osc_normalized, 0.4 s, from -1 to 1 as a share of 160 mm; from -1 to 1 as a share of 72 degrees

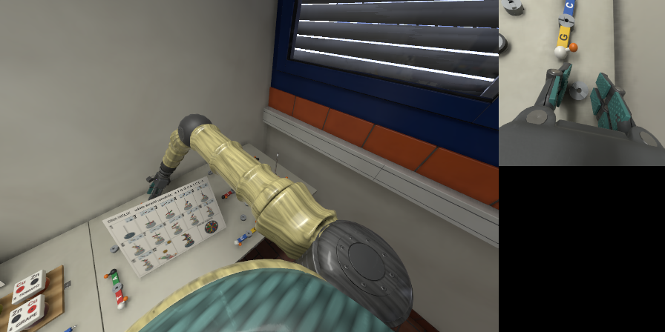R 955 -35 33, 12 64 -76, 98 -19 0, 46. Base. Head -42 43. Camera 112 -56 841, 54 -49 -68, -67 -74 0

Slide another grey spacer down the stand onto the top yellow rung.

[-0.001, 0.001, -0.005, 0.000, 0.000, 0.000, 1.00, 0.000, 0.000, 0.000, 0.000, 0.000]
